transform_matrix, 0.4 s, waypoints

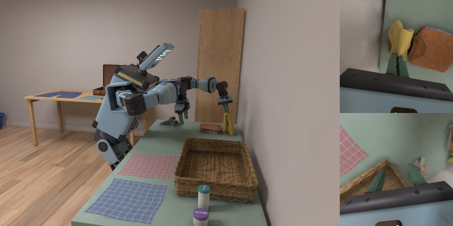R 434 -248 209, 14 24 -96, 27 92 27, 58. L 717 201 157, 25 -1 -97, -97 3 -25, 4. Base. Camera 582 -1668 622, -16 95 -25, 99 17 1
right matrix: -0.953 0.269 0.137 0.434 0.296 0.924 0.243 -0.248 -0.061 0.273 -0.960 0.209; gripper: 0.058
left matrix: -0.035 -0.968 0.247 0.717 -0.999 0.033 -0.010 0.201 0.002 -0.247 -0.969 0.157; gripper: 0.004
base: 0.000 0.000 0.000

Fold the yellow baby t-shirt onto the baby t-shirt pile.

right matrix: -0.953 0.270 0.137 0.434 0.296 0.924 0.243 -0.248 -0.061 0.272 -0.960 0.209
left matrix: -0.035 -0.965 0.259 0.695 -0.999 0.033 -0.010 0.201 0.001 -0.259 -0.966 0.155; gripper: 0.000
